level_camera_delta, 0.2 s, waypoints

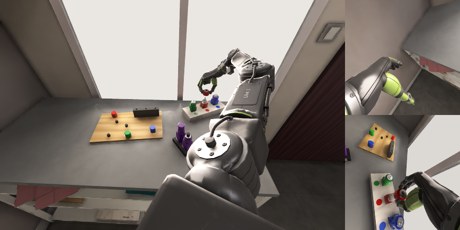R 194 427 689, -1 100 -1, -96 -1 29, 30, tips 15 24 124, 23 68 125, 5 69 125, -10 43 56, -22 41 51. L -548 343 72, 0 100 0, 89 0 -46, 96, tips 15 12 123, 21 -106 124, 4 -106 125, -13 -107 122, -28 -104 102. Base. Head -63 41. Camera 574, 0 66 75, 100 0 0

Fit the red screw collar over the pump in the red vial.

R501507500500502500486t500519495i499490498m501490497r500500500l501499501 L500500500500500500500 B500500500 E505500
